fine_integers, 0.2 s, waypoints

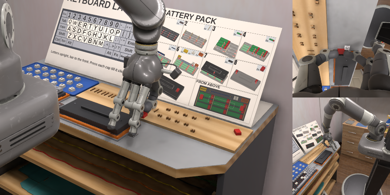R 543 1 59, -6 0 -100, -100 -2 6, 13, tips 0 -20 158, 30 94 176, 0 17 160, -30 103 173. Base. Camera -289 -550 589, 76 49 -43, 55 -83 2
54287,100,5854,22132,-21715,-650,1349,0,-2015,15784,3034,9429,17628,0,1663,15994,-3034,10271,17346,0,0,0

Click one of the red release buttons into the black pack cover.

52008,4346,6244,21848,-21943,-650,0,0,-1634,15575,3034,9415,17631,0,1066,15697,-3034,10355,17253,16,2,1
